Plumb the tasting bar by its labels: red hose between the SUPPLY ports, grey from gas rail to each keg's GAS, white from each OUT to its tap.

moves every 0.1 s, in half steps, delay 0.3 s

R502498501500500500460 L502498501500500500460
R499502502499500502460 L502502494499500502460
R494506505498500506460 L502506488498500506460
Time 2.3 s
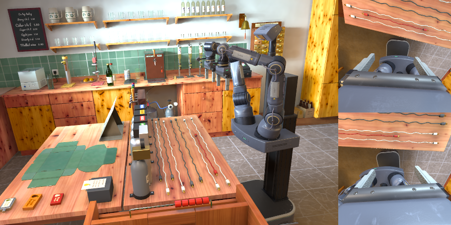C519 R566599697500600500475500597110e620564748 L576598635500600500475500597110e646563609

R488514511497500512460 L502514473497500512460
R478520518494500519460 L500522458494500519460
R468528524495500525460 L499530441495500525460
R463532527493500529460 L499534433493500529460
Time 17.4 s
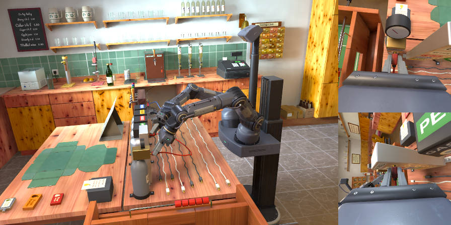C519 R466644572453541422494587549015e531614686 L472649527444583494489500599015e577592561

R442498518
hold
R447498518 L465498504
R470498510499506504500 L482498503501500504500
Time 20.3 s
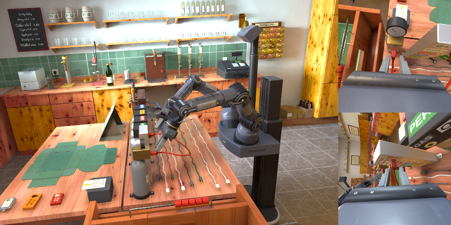C519 R474640582450542424495586551025e536600694 L477642529445583493486499599025e582587563

R522514594509522498500e526466547 L546488549503476503500
R510522607507524496500e518474553 L546490557504474501500
R497530616508524494500 L542492563504474501500
R489534616510524495500 L536494563503474503500
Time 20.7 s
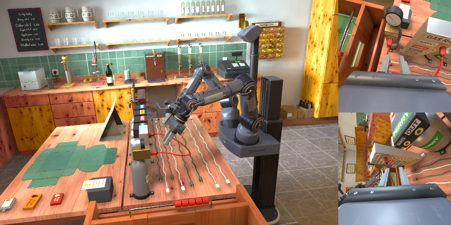C519 R483640598440546435502583556025e553580697 L487639536444582487473497596025e592578569

R485534614510524495500 L529498565503472503500
R486534619510524495500 L526498568504472501500
R486532619510524495500e517488534 L523498569504472501500
R486534619510524495500e519490528 L524498568505472504500
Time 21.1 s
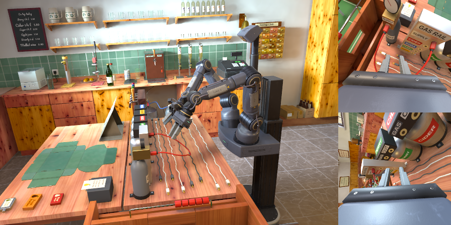C519 R482646622432552449516579560025e556575708 L495638549446581478455494589025e600570578

R487534619510524495500e514492529 L524502566505470504500
R487534619510524495500 L523508563505470504500
R486532617510524495500 L518522558503472503500
R488534617510524495500 L518534551503472503500
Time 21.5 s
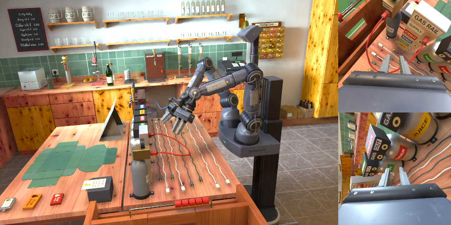C519 R478653647426558465529574561025e560573716 L500638563450581470438491578025e604567583

R488532617510524495500 L516546544503472503500
R489532620510524495500 L515554542503472503500
R487532619510524495500e502502515 L513556539503472503500
R489532616510524495500 L514556538503472505500
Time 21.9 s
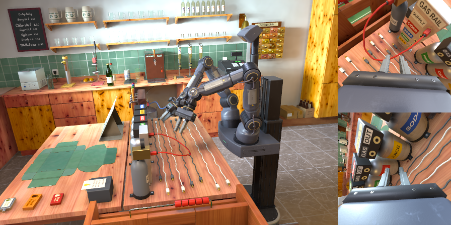C519 R476661671424563482542568560025e562572723 L503643575455581462424487563025e602566585

R491532616510524495500 L509558532503470505500
R490532618510524495500 L503558524503470505500
R489530616510524495500 L493558508503472505500
R489532616511524493500 L487558496503472505500
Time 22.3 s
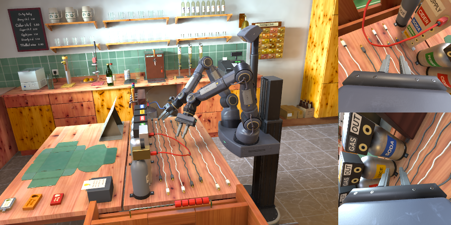C519 R473668696425567500555562556025e562573727 L506656583461580455413484546025e594567588

R487532615511524493500 L481560486503472505500
R482532616509524492500e474518505 L478560481501472504500e431536507
R476530610506524493500e468522501 L477560479501474504500
R471530610505524491500 L475560478501472504500
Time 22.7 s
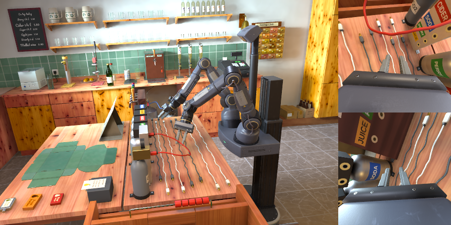C519 R470675721430569518567555549025e560575731 L504668584469580449406481526025e581571592

R471532606505524491500 L472554475501476504500
R468532609505524491500 L469550470501478504500
R469530605503524490500 L465540463501482504500
R469530605503524490500 L459532456501486504500
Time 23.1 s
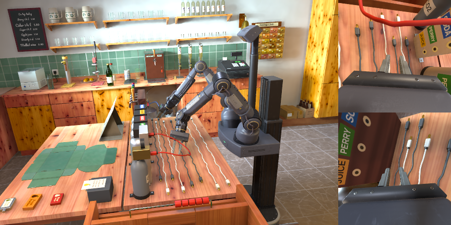C519 R464682745439573532578548539025e553580733 L498681579478580444403478507025e567579594

R469530605505524491500 L453526448501488502500
R469530604505522489500 L451522446499490502500
R472526594503520490500 L455520447499492502500
R478522581502518492500 L463516456499494502500
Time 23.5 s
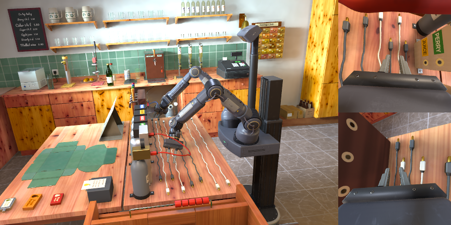C519 R457689768451576544587542525025e545590738 L490690571483579442403475494025e557588594

R485514556503514497500 L474510469
R492508535502508499500 L485504481499498502500
L494500492
R501498502
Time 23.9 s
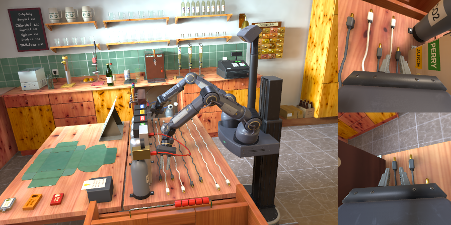C519 R451695787464577552593535513025e538603745 L480694561486579440404475488025e550597592

hold
hold
hold
hold
R501498496 L501500496
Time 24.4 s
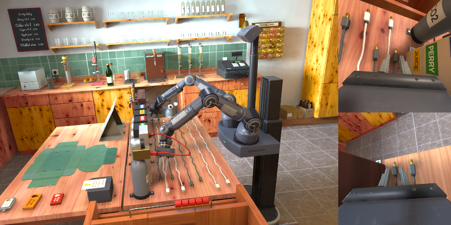C519 R451696790465577553593535511025e536607746 L479695560486579440404474488025e549600591

hold
R501496496
hold
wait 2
R499506504 L500506494501500504500
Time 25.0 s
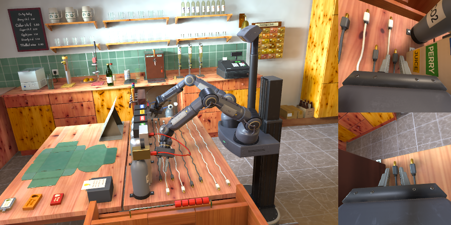C519 R450695789465577553593535511025e536607746 L479695559486579440404474488025e549600591

R498514508 L499512489500500508500
R495520509 L496520486499500510500
R493522510 L493526488498502512500
R492522506501500498500 L495526490
R494520500 L495522496
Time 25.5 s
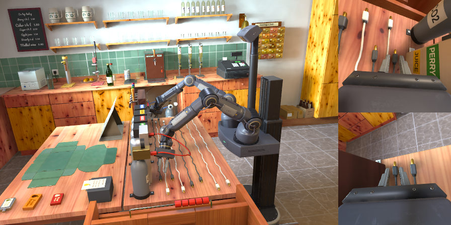C519 R450697790465577553593535511025e535609746 L478696558484578440405471488025e549600591

R497514497 L494514498
R498508499 L498510499499500502500
R500502500 L500504500
hold
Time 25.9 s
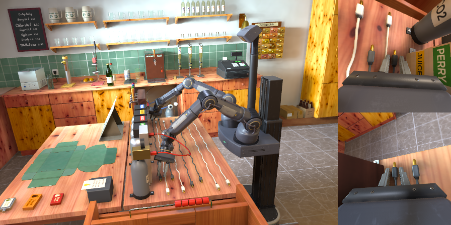C519 R448702791466577553594534511025e533614747 L477702556479577440406466489025e547603591

hold
R502500499499500502475 L502500499500500500475
hold
hold
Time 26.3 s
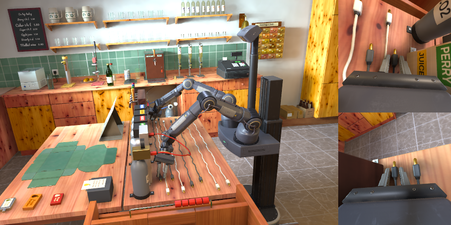C519 R447703791466577553593534511025e532615747 L476703556479577439407466489025e546604592

hold
R502508499501500498500
hold
R502502499 L499494502
